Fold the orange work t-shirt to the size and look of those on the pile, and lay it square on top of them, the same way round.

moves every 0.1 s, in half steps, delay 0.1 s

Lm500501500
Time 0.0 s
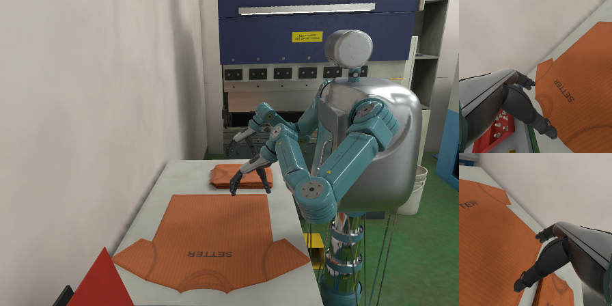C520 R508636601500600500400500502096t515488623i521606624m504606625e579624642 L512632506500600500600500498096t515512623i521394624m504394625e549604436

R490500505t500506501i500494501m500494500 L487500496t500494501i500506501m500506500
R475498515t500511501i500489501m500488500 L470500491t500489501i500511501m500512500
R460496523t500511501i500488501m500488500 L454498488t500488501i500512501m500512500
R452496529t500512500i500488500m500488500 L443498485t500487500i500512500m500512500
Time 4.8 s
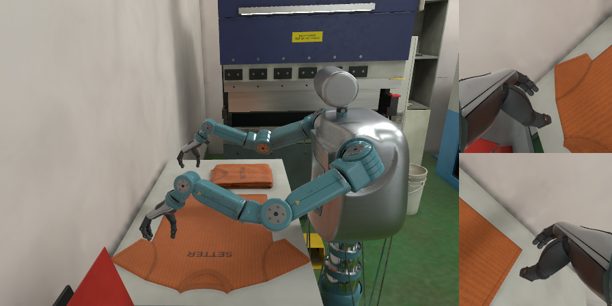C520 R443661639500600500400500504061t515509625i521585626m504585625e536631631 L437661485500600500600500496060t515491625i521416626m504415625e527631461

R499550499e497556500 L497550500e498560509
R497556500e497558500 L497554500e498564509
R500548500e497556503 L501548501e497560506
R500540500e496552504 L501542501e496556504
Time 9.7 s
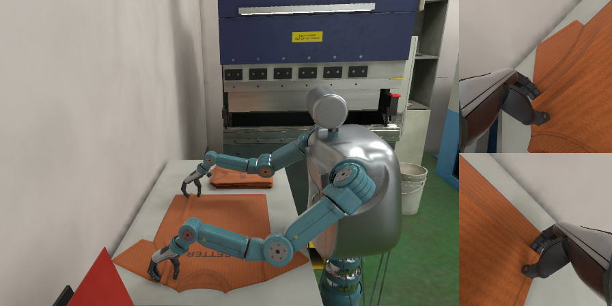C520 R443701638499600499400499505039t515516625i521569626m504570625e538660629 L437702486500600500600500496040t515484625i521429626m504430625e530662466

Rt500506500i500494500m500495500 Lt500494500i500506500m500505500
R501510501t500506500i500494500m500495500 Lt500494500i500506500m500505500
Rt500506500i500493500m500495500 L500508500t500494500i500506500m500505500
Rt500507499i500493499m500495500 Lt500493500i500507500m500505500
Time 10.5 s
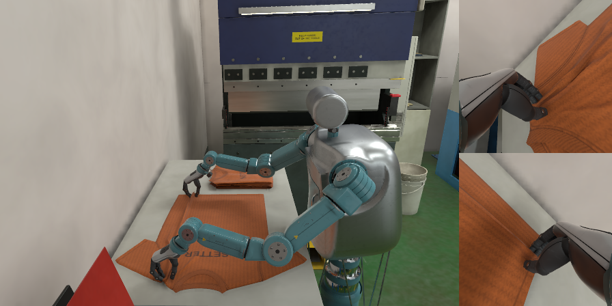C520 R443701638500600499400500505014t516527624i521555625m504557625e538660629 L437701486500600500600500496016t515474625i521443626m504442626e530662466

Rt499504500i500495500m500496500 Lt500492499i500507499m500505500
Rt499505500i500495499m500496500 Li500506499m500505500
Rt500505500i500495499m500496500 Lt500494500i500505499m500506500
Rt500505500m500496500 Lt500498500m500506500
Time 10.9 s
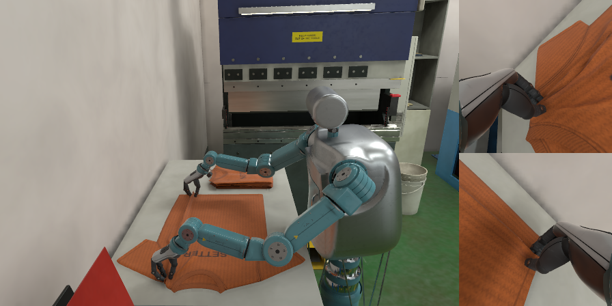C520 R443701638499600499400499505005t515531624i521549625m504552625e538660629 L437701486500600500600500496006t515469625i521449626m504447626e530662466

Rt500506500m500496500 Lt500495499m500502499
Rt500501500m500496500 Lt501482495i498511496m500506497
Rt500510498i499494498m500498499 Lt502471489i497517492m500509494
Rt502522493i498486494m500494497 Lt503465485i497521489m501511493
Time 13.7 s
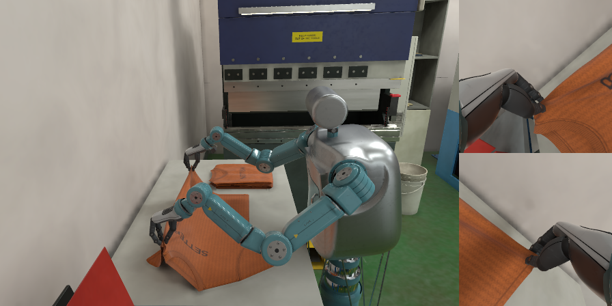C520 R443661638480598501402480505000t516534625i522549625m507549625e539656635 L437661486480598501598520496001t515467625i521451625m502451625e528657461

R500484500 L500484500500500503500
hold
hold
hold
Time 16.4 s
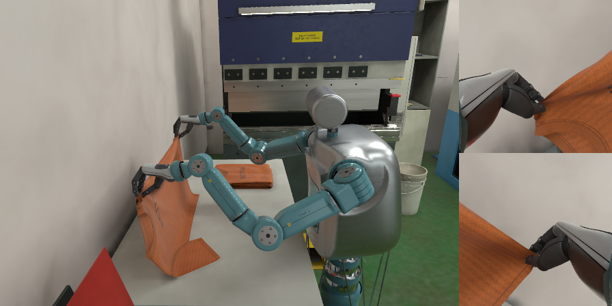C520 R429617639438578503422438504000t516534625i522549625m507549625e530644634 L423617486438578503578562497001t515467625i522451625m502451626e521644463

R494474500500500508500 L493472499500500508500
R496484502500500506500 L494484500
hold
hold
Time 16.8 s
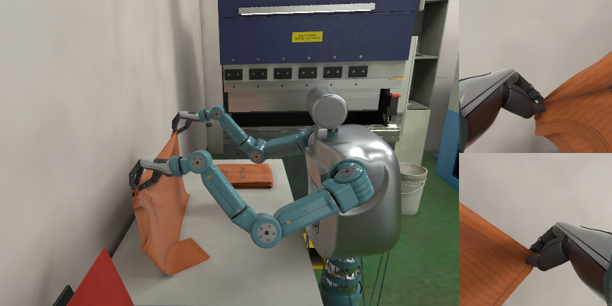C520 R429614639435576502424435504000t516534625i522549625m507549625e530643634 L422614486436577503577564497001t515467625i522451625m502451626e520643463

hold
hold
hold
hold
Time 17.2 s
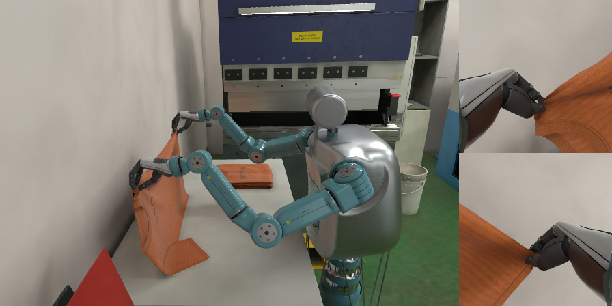C520 R429614639435576502424435504000t516534625i522549625m507549625e530643634 L422614486436577503577564497001t515467625i522451625m502451626e520643463

hold
R501492499e501490501 L501492499e503492497
R503480500e504478501 L503480500e506480500
R504466501e506464500 L503466500e507468504
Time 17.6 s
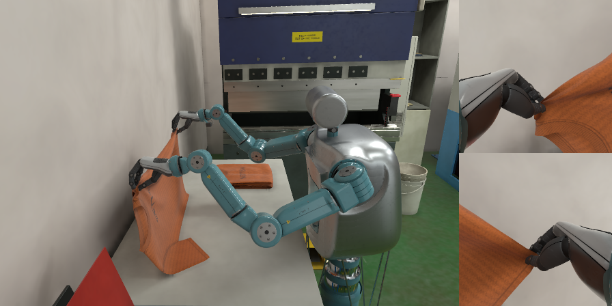C520 R429612639435576503424435504000t516534625i522549625m507549625e530640634 L422612486436577503577564497001t515467625i522451625m502451626e520641463

R503458500e507454498 L503458500e509458508
R501450499e507446498 L503450500e507450510
R501446499e506442497 L501446499500500503500e507448510
R500452500e506446497 L500452500e507450507
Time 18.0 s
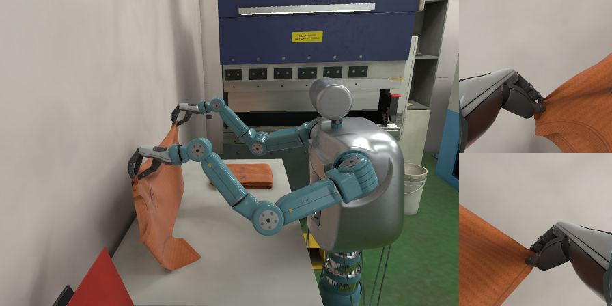C520 R429601639435576502424435504000t516534625i522549625m507549625e531629633 L423601486435576503576565497001t515467625i522451625m502451626e522630465

R500458500e508452497 L500460500e509452505
R500462500e508452497 L500460500e509452505
R500458500e508452497 L500456500e507450507
R501458501e506450497 L500456500e506450505
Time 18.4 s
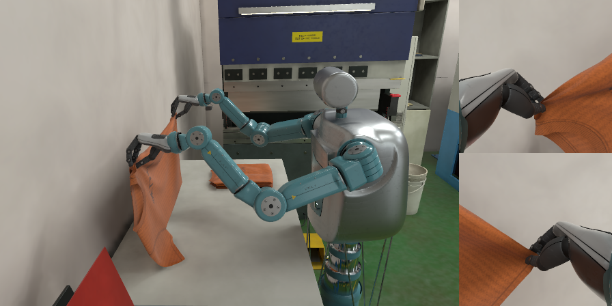C520 R429592639435576502424435504000t516534625i522549625m507549625e533618633 L423592486435576503576565497001t515467625i522451625m502451626e523620466

R500458500e506450497 L500458500e506450505
R500458500e506450497 L500458500e506450505
R500456500e506450497 L501458499e506452505
R500458500e506452497 L501458499e506452505
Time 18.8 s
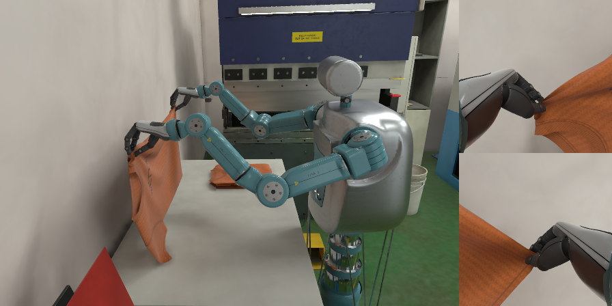C520 R429583639436576502424435504000t516534625i522549625m507549625e534607632 L423583486435576503576565497001t515467625i522451625m502451626e525609467

R500460500e506452497 L500460500e506452505
R499460501e506452497 L499462501e506450505
R499460501e506450497 L500458500500500500500e506450505
R500456500e504448496 L500456500e505448507
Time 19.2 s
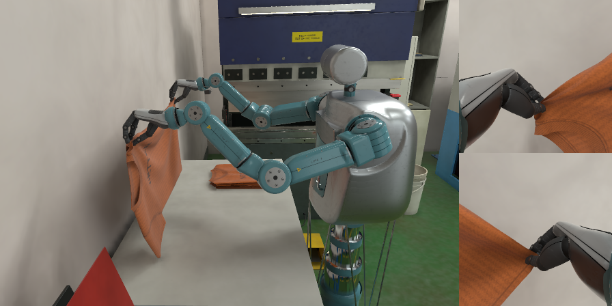C520 R429574639435576502424435504000t516534625i522549625m507549625e535596631 L422574486435576503576565497001t515467625i522451625m502451626e526598469

R500458500e506450497 L499458499e506450505
R500466500e506456497 L499466499e507456504
R500478500e504468498 L499478499e504468504
R497490500e503484500 L500490500
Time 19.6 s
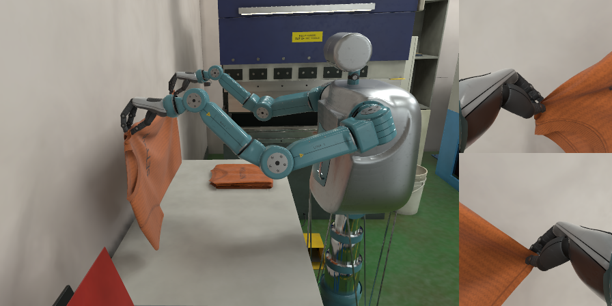C520 R429567639435576502424435504000t516534625i522549625m507549625e537587631 L422567486435576503576565497001t515467625i522451625m502451626e528589470

hold
hold
L500496500500500500500
R503496500
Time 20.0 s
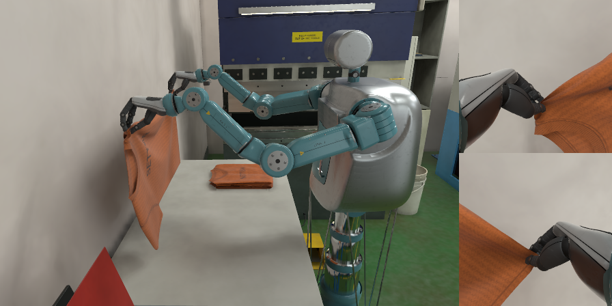C520 R428567639436576502424435504000t516534625i522549625m507549625e536586631 L422567486435576503576565497001t515467625i522451625m502451626e528589470

hold
hold
hold
hold
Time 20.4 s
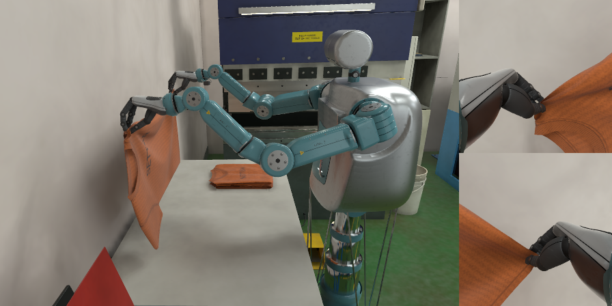C520 R429567639435576503424435504000t516534625i522549625m507549625e537587631 L422567486435576503576565497001t515467625i522451625m502451626e528589470

hold
hold
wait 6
R485498502502500507500 L483498501500498506500e498492496
R468498506501500514500 L466498499501498514500e497486492
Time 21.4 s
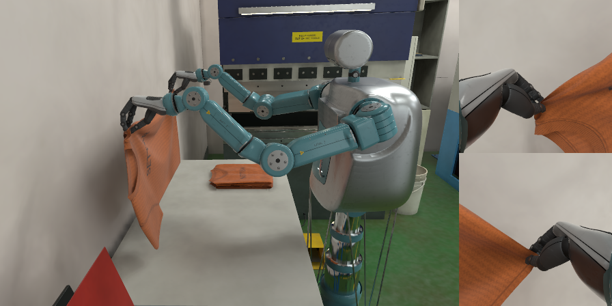C520 R428566639435576503424435503000t516534625i522549625m507549625e536586630 L422567486435576503576565497001t515467625i522451625m502451626e528588470

R461498504501500517500 L460498499501500517500
R465498503502500518500 L465500500501500517500
R473500503502500515500 L473500500499500516500
R482502505500500511500 L482500499499500513500
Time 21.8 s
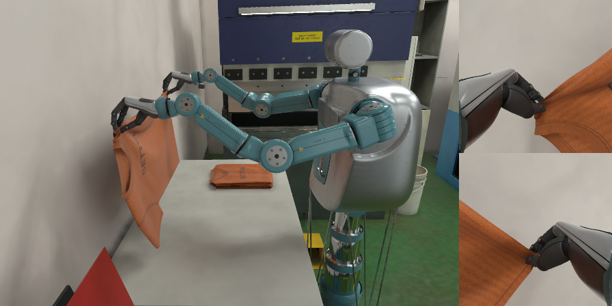C520 R420566640426568503433426503000t516534625i522549625m507549625e535584628 L413566486427568503568573497001t515467625i522451625m502451626e527586470

R494504503 L496504499
R510510501 L510510495501500501500
R528520502500502497500 L527520495501500499500e512534478
R538530503500502494500 L537530496500500494500
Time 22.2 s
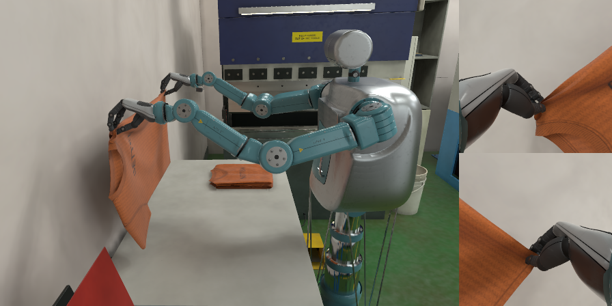C520 R420568640424565503435424503000t516534625i522549625m507549625e536588629 L413568486424565503565576498001t515467625i522451625m502451626e528590468

R540532501500500494500 L539534496
R540532498 L539532496500500497500
R540532498500500497500 L540532498500500497500
R540530498501500496500 L540532498500500494500
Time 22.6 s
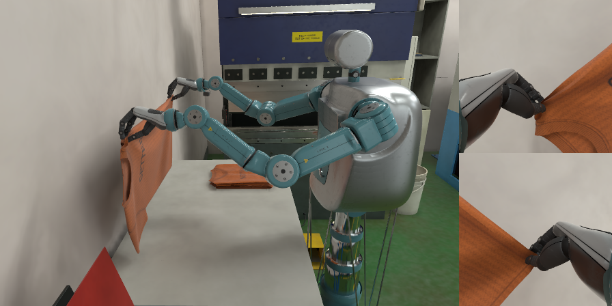C520 R430576640426568503432426503000t516534625i522549625m507549625e542599632 L423576485426568503568574497001t515467625i522451625m502451626e533600464

R541532500 L539530496
R541534500498500496500 L541532497500500497500
R541534500498500496500 L541534497500500497500
R542534498 L541534497498500496500
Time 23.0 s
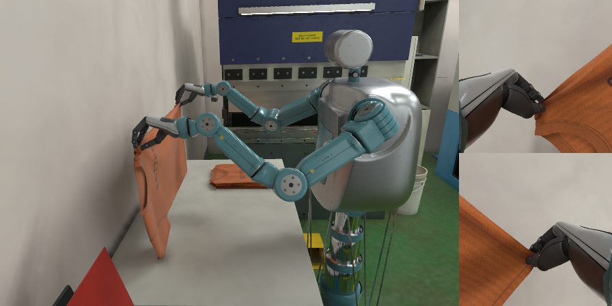C520 R437582640428569503431428503000t516534625i522549625m507549625e549607634 L431582485428569503569572497001t515467625i522451625m502451626e539609462

R542536498500500497500 L541536497498500496500
R541536500498500496500 L541536497500500497500
R541538500500500494500 L541538497501500496500
R542538498 L541538497
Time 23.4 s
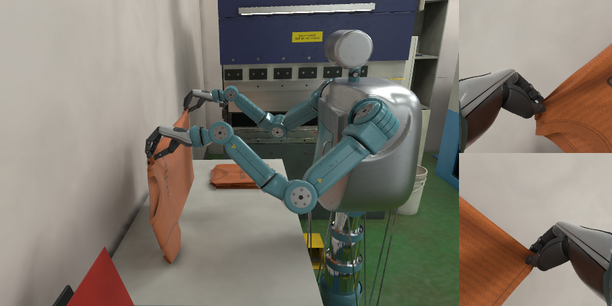C520 R446590639430571503429430504000t516534625i522549625m507549625e557615636 L440590484430571503571570497001t515467625i522451625m502451626e546616459

R541538497500500497500 L541538497500500497500
R542540498500500497500 L542540498498500496500
R541540500500498497500 L542540498
R541540500500498497500 L541540497500500497500
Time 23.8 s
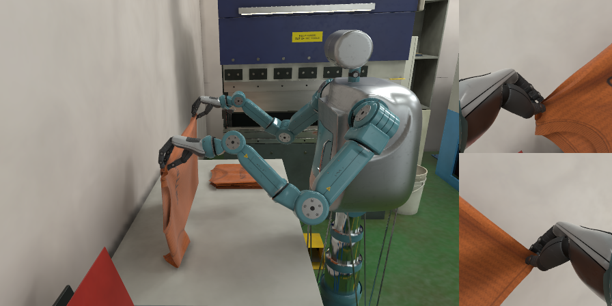C520 R456598639431573503428431503000t516534625i522549625m507549625e567622637 L449598484432573503573568497001t515467625i522451625m502451626e554623457

R540538498501500496500 L541538497500500497500
R541538497 L541538497500500497500e539522484
R540540498500500497500 L539540496500500497500e540520486
R540540498498500496500 L538540497500500497500e542520490
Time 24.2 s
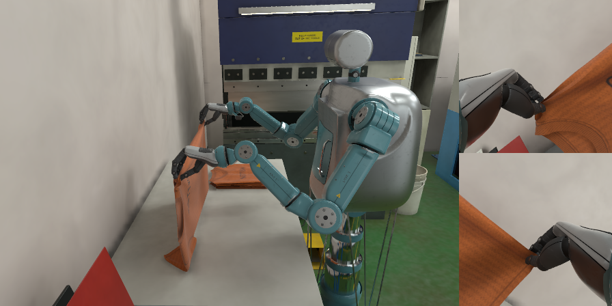C520 R466608638433574503426433503000t516534625i522549625m507549625e577627638 L459608483433574503574567497001t515467625i522451625m502451626e563629454

R540538498 L538538497500500497500
R538540497500500497500 L538540497498500496500
R537540499500500497500 L537540499
R537538499500500497500 L537538499500500497500
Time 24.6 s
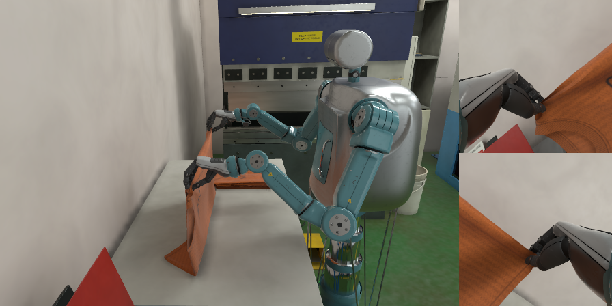C520 R474616638435576503425434503000t516534625i522549625m507549625e587631637 L467617483435576502576565496001t515467625i522451625m502451626e573633452

R535538500500500497500 L537538499
R534536499500500497500 L534536499500500497500
R532536497500500497500 L532536497
R531536499500500497500 L531534496500498497500
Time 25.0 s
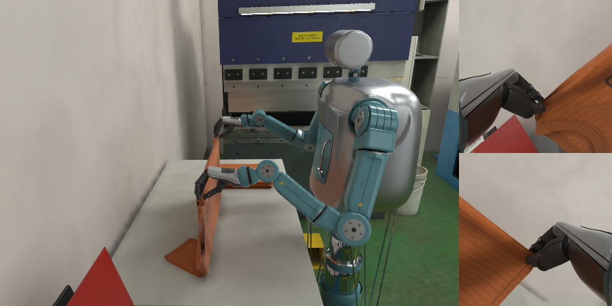C520 R482625638436577503423436504000t516534625i522549625m507549625e596633636 L475624483436577503577564497001t515467625i522451625m502451626e583636452

R530534500 L530534497
R530532500 L530534500500500497500
R528532499500500497500 L528534499
R527532497 L527530497
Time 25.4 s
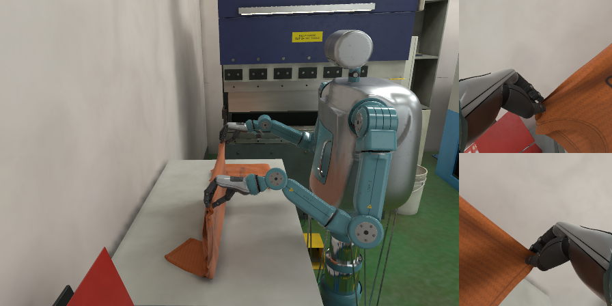C520 R487631638437577503423437504000t516534625i522549625m507549625e605634634 L481631483437578502578563497001t515467625i522451625m502451626e592638452

R525530499 L525528499
R524528500501500499500 L523528499499500499500
R521526501 L521526498500500497500
R520524499 L521524498
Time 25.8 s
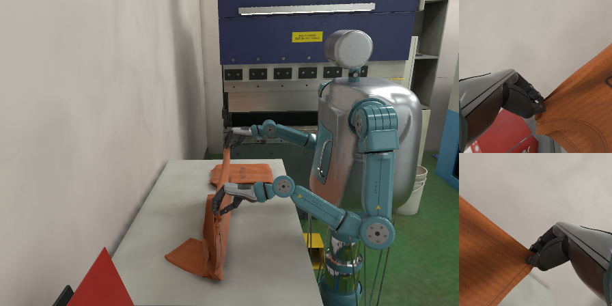C520 R493637637438578503422438503000t516534625i522549625m507549625e611634633 L486637482438578502578562497001t515467625i522451625m502451626e599638453

R518522498499500499500 L518522498
R517518499 L515520498
R510512501 L510512498
R503504500 L503504500
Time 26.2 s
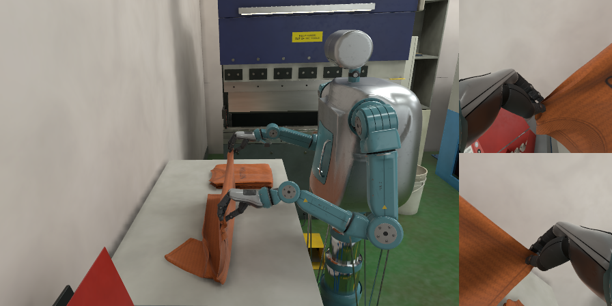C520 R496642637438579503421438504000t516534625i522549625m507549625e616634633 L490642482438579502579562497001t515467625i522451625m502451626e604638453

hold
hold
hold
hold
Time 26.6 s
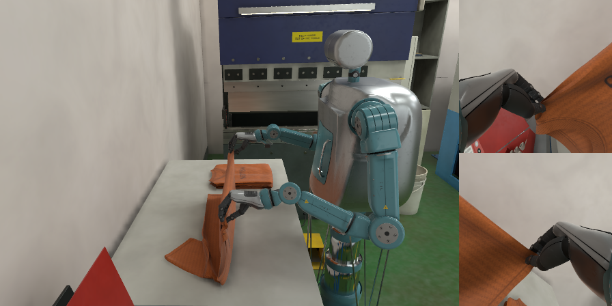C520 R497642637438579503421438504000t516534625i522549625m507549625e616634632 L490642482438579502579562497001t515467625i522451625m502451626e604638454

hold
hold
hold
hold
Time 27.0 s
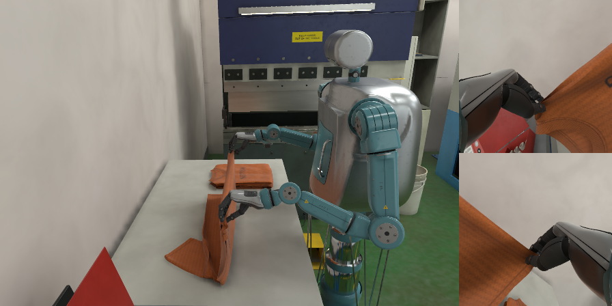C520 R497642637438579503421438504000t516534625i522549625m507549625e615634632 L490642482438579502579562497001t515467625i522451625m502451626e604638454

hold
hold
hold
hold
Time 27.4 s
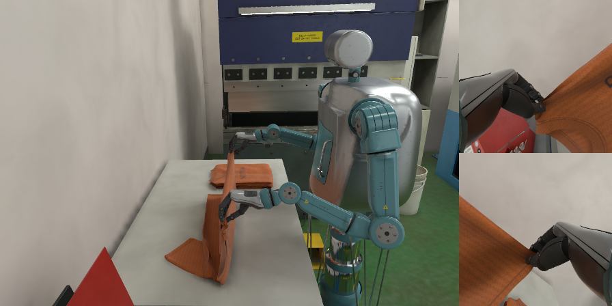C520 R497642637438579503421438504000t516534625i522549625m507549625e615634632 L490642482438579502579562497001t515467625i522451625m502451626e604638454

hold
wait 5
R508506500501500499500 L508508500499500499500
R517514499 L517514499
R523520499 L523518499501500499500
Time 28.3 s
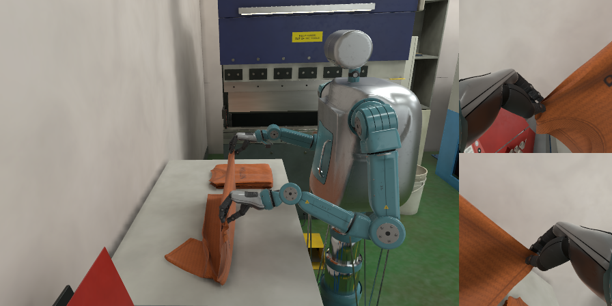C520 R499644637439579503421439503000t516534625i522549625m507549625e617633632 L492644482439579502579561497001t515467625i522451625m502451626e606638454

R524522500499500499500 L525522499501500499500
R527524500 L527524497
R530526500500500497500 L528526496499500499500
R531528499 L530528497500500497500
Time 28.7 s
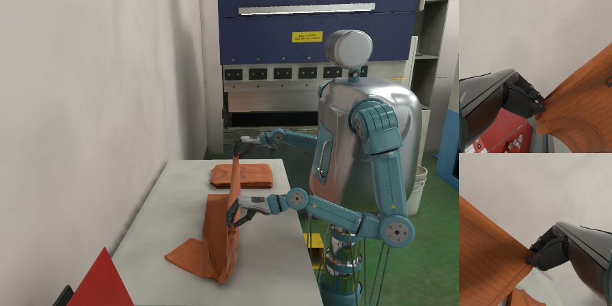C520 R505649637440580502420440504000t516534625i522549625m507549625e624632632 L498650482440580502580560497001t515467625i522451625m502451626e613638455

R531528499 L531528499500500497500
R534532499500500497500 L534532499
R534534499 L535534497500500497500
R535536497500500497500 L535534497
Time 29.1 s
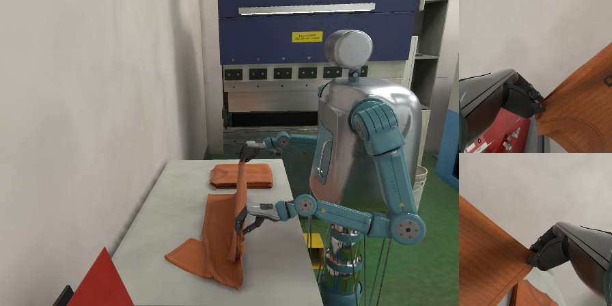C520 R511655637441581502419441504000t516534625i522549625m507549625e631630631 L505656482441581502581559497001t515467625i522451625m502451625e621636457

R537536499500500497500 L537536499500500497500
R537536499500500497500 L537538499
R537538499500500497500 L537538499500500497500
R537540499500500497500 L538538497
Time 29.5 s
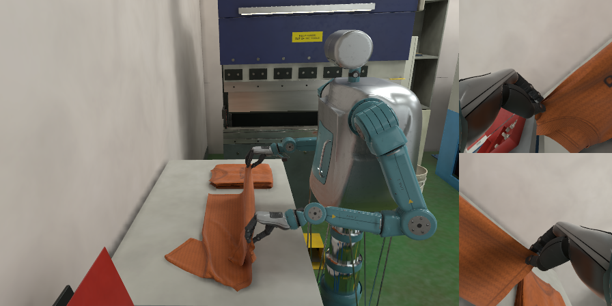C520 R520665636443582502418443504000t516534625i522549625m507549625e637627630 L514665481443582503582557497001t515467625i522451625m502451625e630634460

R537540499500500497500 L538540497500500497500
R538542500500500497500 L535540497498500496500
R537542499500500497500 L535542497
R535540497 L535542497500498497500
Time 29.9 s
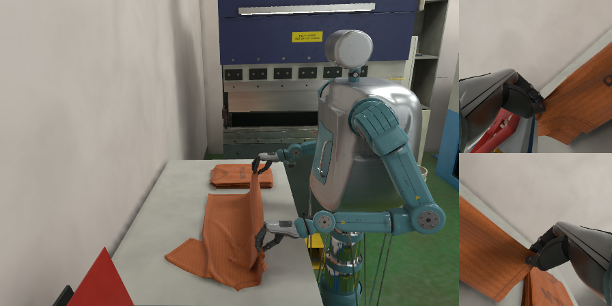C520 R528674636444583502417444504000t516534625i522549625m507549625e642623631 L522674481445583502583555496001t515467625i522451625m502451625e637632464

R534540499500500497500 L535542497
R534540499 L534540499500500497500
R535540500500500497500 L534538499
R534538499501500496500 L534538499500500497500
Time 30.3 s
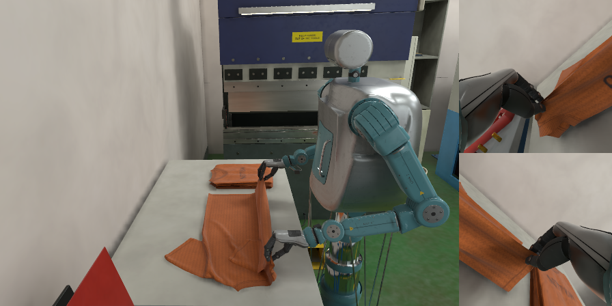C520 R535681636446584502416446504000t516534625i522549625m507549625e645621631 L528681481446584502584554497001t515467625i522451625m502451625e641630469

R534536499 L532536497500500497500
R531534499500500497500 L532534497500500497500
R531532499 L530532497500500497500
R528530499500500497500 L530532497498500496500
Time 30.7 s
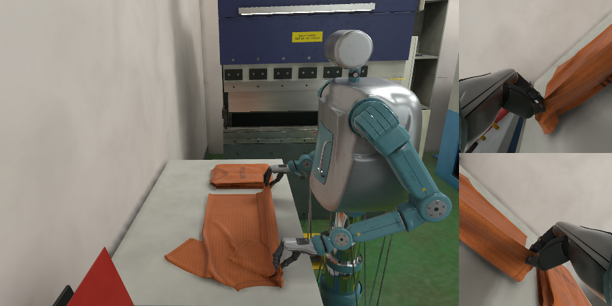C520 R543689635447585503415447504000t516534625i522549625m507549625e646620632 L536689480448585502585552497001t515467625i522451625m502451625e644628473

R528530499498500496500 L527530497
R525526499 L525526499500500497500
R523524499500500497500 L524524500500500497500
R521522498 L521520498500500497500
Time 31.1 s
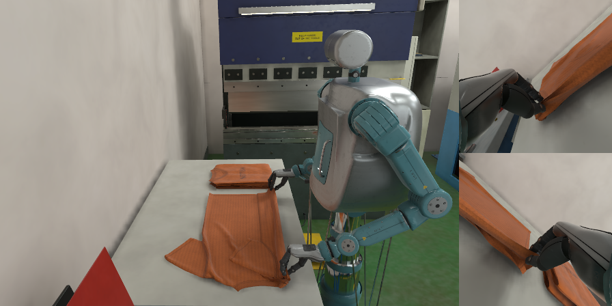C520 R548694635449586502414449504000t516534625i522549625m507549625e647619632 L541694480449586502586551496001t515467625i521451625m502451625e646627476

R518518501500500497500 L518518498500500497500
R511510500 L511510500
L504504498
hold
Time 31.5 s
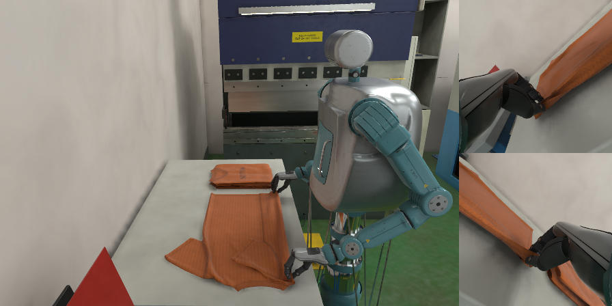C520 R550697635450587502413450504000t516534625i522549625m507549625e647619632 L544697480450587502587550496001t515467625i521451625m502451625e647626477

hold
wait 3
R500502500501500496500t503531486i496479489 L499502501500500494500t504467486i497521489
R500504500501500493500t501521492i498489495m497497497 L499504501500500492500t502477492i498511495m502503497
R500504500500500494500t500500498i499510500m498512500 L500504500t500499498i500489501m502487500
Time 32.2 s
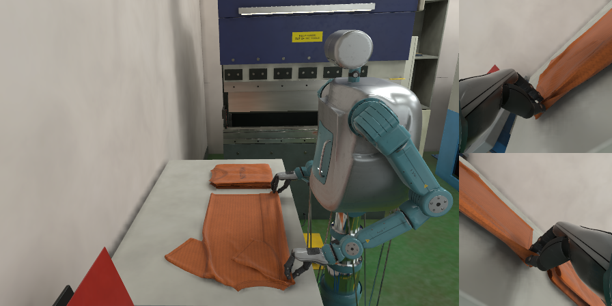C520 R550697635452588502412452504000t516534625i522549625m507549625e647619632 L543697480452588502588548496001t515467625i521451625m502451625e646627475

Rt499485500i500524500m498520501 Lt500514500i500476501m501477501
Rt499482500i500523500m499524500 Lt500518500i501475499m501477500
Ri499519500 Lm501485500
Rt500494500i499507500m500508500 Lt500506500i500493499
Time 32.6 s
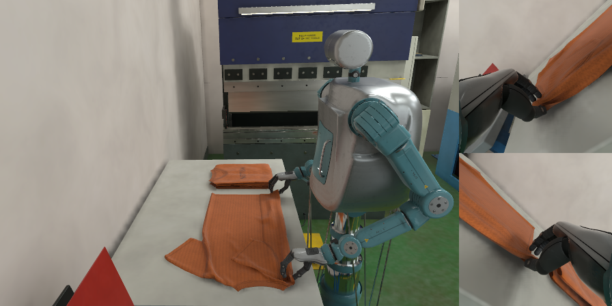C520 R550698635453588502412453504035t515521624i522571626m504571625e647619632 L544698480453588502588547496036t515479625i521428626m503428626e646627475

Lt500501500i500499500
hold
Rm500499500
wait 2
R500488500500500497500 L501488501500500497500
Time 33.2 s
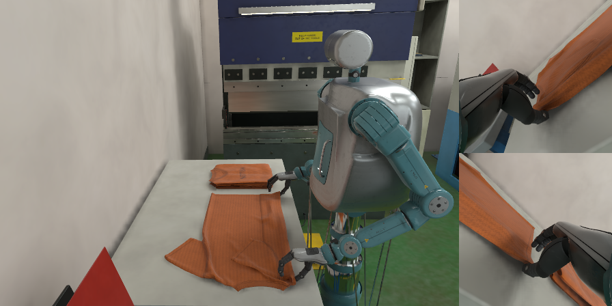C520 R550698635453588502412453504042t515518624i521575626m504575626e647619632 L544698480453588502588547496042t515482624i521425625m504425625e646627475

R503474500500500494500 L503474500500500494500
R506464500500500494500 L504464498500500494500
R507458498501500493500 L504458498498500493500
R507456498500500492500 L504456501500500492500
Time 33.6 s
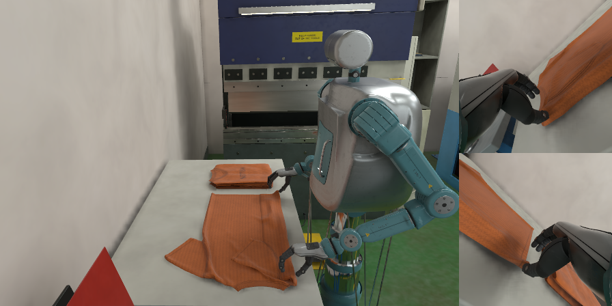C520 R551691635457590502410457504042t515518624i521575626m504575626e651615631 L544691480458591501590542496042t515482624i521425625m504425625e649623470

R506458500500500492500 L506458500500500492500
R503462500498500493500 L506462500501500493500e507484463
R503470500500500494500 L504470501500500494500e504486469
R503482500 L503482500
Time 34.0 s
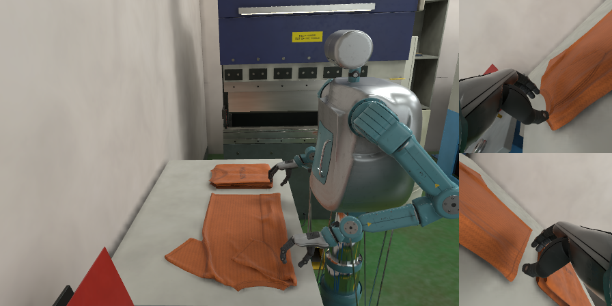C520 R553683635463593502407463504042t515518624i521575626m504575626e655612630 L546683480463593501593537496042t515482624i521425625m504425625e651620462

hold
L500500500
hold
R497498500 L496498502
R483488501500500497500 L483488504500500497500
